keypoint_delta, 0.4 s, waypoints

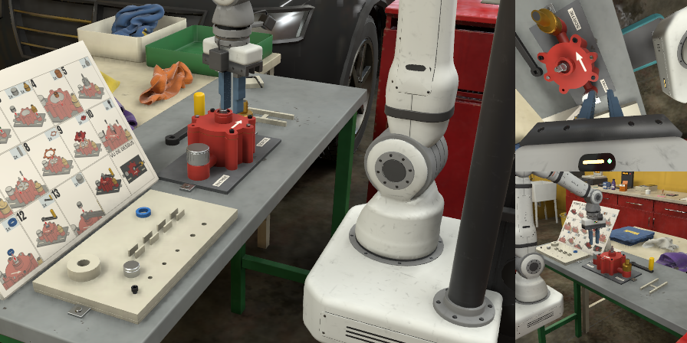R -43 421 1148, -1 100 2, 74 2 -67, 22. Camera 558, 1 44 90, 100 -1 0

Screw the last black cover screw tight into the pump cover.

R456527357490501479509500514
